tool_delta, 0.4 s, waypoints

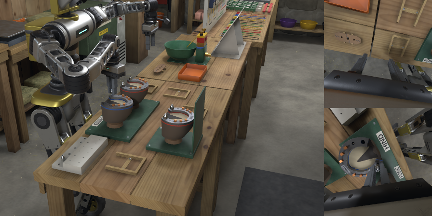R -195 640 1446, 0 100 0, -81 0 58, 13. L -49 590 1931, 0 100 0, -34 0 -94, 60. Base. Camera 1653, 1 44 90, 100 -2 0

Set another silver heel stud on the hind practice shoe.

R501500502500500484487 B500500500
